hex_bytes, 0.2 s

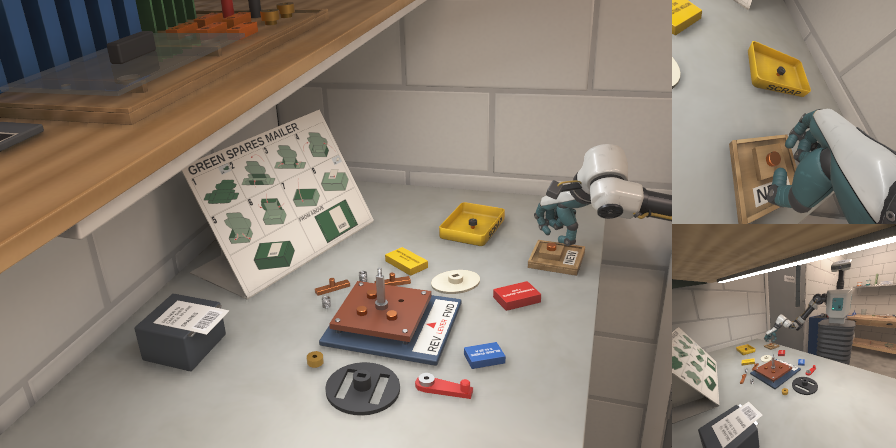R 405 713 1276, 0 100 0, -41 0 91, 17, tips 17 25 106, 17 69 108, 6 44 74, -10 40 66, -21 39 60. Base. Camera 1620, -4 45 89, 100 8 0

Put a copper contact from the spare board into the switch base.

80080D7FF800800800D2B800800800800800800800800800800800800800800800800800800
